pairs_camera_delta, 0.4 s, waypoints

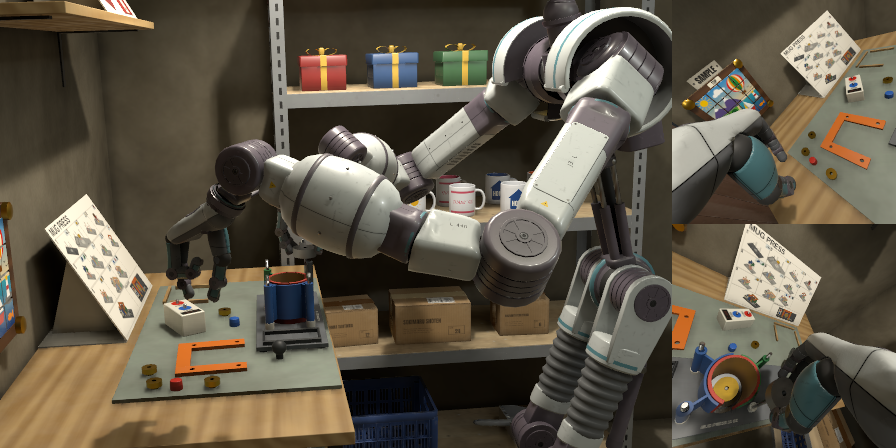R -74 51 1871, 11 95 29, -89 -4 46, 49, tips 21 23 153, 34 92 155, 9 93 155. L -236 114 1401, 3 98 21, 93 5 -36, 14, tips 21 -34 153, 23 -83 155, 9 -54 92. Base. Camera 623, -3 -98 -22

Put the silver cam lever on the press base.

R: position x=+2 y=+50 z=+11 rotation rx=+0.5 ry=+0.3 rz=-0.2 grip=-15 thumb thumb_x=+0 thumb_y=+9 thumb_z=-1 index index_x=-1 index_y=-4 index_z=-1 middle middle_x=+0 middle_y=-5 middle_z=-1 | L: position x=+0 y=-1 z=-1 rotation rx=+0.0 ry=+0.0 rz=+0.1 grip=-1 thumb thumb_x=+0 thumb_y=+0 thumb_z=+0 index index_x=+0 index_y=+0 index_z=+0 middle middle_x=+0 middle_y=+0 middle_z=+0 | base forward=+0 left=+0 turn_left=+0.0
